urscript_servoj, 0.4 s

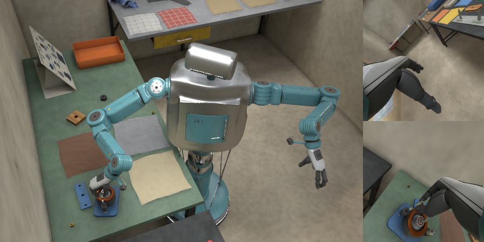R joints 54 61 -48 104 36 -112 107, 466 -458 165, 1 -1 -100, 16 -99 1, 2, tips 16 34 124, 16 58 126, 6 44 63. L joints 119 93 -101 131 64 -85 65, 400 430 282, 0 0 -100, -88 -47 0, 96, tips 15 12 123, 21 -106 124, 4 -106 125. Torso joints 344. Base. Camera 1261 -132 1512, -68 1 -73, -3 100 3
servoj([0.9435, 1.0617, -0.8443, 1.8228, 0.6360, -1.9552, 1.8592]) # right
rq_move(249) # right
set_thumb([0.016, 0.034, 0.124]) # right
set_index([0.016, 0.058, 0.126]) # right
set_middle([0.006, 0.044, 0.063]) # right
servoj([2.0774, 1.6207, -1.7589, 2.2832, 1.1108, -1.4759, 1.1382]) # left
rq_move(0) # left
set_thumb([0.015, 0.012, 0.123]) # left
set_index([0.021, -0.106, 0.124]) # left
set_middle([0.004, -0.106, 0.125]) # left
set_torso([0.344])
set_base([0.000, 0.000, 0.0000])

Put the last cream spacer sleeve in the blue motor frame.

servoj([0.9173, 1.0458, -0.8547, 1.8045, 0.6150, -1.9290, 1.8766]) # right
rq_move(255) # right
set_thumb([0.016, 0.047, 0.120]) # right
set_index([0.018, 0.045, 0.121]) # right
set_base([0.000, 0.000, 0.0002])
